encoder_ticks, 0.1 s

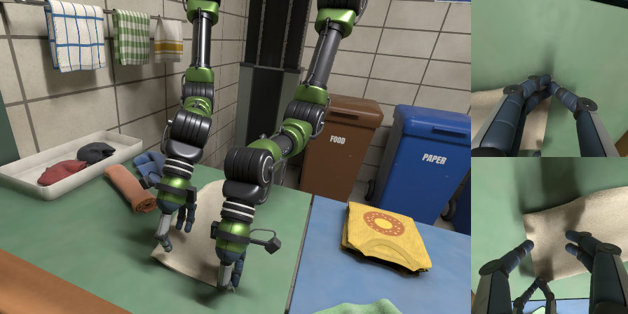R joints -25 22 77 -15 -63 -155, 620 8 857, -2 0 -100, -100 -6 2, 49, tips 0 -34 146, 12 33 147, -12 32 147. L joints -8 20 75 -10 -55 -165, 656 152 825, 0 0 -100, 100 7 0, 0, tips 0 5 145, 12 -6 148, -12 -2 146. Torso joints 656. Base. Camera 1011 264 1273, -86 -29 -43, -36 93 8
1758,2302,2922,1873,1331,282,49,0,-34,146,12,33,147,-12,32,147,1952,2274,2900,1936,1417,172,0,0,5,145,12,-6,148,-12,-2,146,656,0,0,2048

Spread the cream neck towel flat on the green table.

1759,2306,2913,1876,1337,276,50,0,-35,145,12,33,147,-12,33,146,1952,2275,2899,1936,1417,172,0,0,-6,140,12,5,143,-12,6,143,656,0,0,2048
